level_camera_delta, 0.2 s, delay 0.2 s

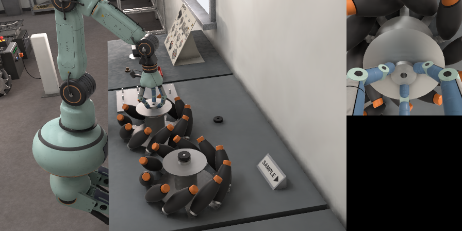R -134 743 1371, -1 100 0, 87 1 49, 37, tips 0 -27 146, 22 13 146, -23 14 146. Base. Camera 895, -4 51 86, 100 7 0

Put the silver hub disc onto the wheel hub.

R500510500500500500485t500510496i491492496m509492496 B500500500
